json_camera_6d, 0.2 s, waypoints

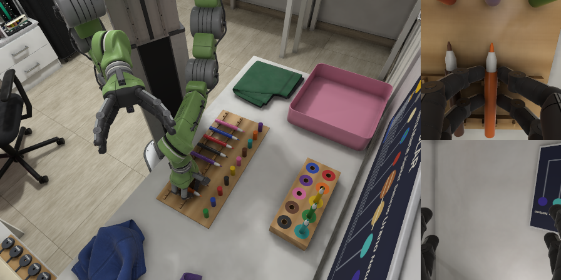R -153 -12 587, 34 85 -41, 93 -26 24, 126, tips 18 -74 147, 18 74 147, -18 74 147, -18 -74 147. L -72 164 944, 7 60 80, -52 71 -48, 11, tips 18 13 146, 18 -13 146, -18 -13 146, -18 13 147. Base. Camera 1634, -7 -60 -80
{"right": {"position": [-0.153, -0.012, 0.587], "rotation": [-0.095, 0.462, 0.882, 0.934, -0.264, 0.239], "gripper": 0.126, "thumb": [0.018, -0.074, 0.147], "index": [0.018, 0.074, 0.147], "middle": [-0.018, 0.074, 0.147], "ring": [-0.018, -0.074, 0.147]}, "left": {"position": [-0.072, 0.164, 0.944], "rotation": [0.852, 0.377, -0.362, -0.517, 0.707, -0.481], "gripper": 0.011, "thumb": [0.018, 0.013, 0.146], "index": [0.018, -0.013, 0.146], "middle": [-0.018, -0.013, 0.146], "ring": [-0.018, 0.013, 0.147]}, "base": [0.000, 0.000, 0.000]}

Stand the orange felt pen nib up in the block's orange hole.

{"right": {"position": [-0.153, -0.012, 0.587], "rotation": [-0.095, 0.463, 0.881, 0.934, -0.264, 0.239], "gripper": 0.126, "thumb": [0.018, -0.074, 0.147], "index": [0.018, 0.074, 0.147], "middle": [-0.018, 0.074, 0.147], "ring": [-0.018, -0.074, 0.147]}, "left": {"position": [-0.065, 0.152, 0.935], "rotation": [0.851, 0.367, -0.376, -0.517, 0.708, -0.480], "gripper": 0.000, "thumb": [0.018, 0.002, 0.142], "index": [0.018, 0.003, 0.139], "middle": [-0.018, 0.003, 0.139], "ring": [-0.018, -0.002, 0.139]}, "base": [0.000, 0.000, 0.000]}
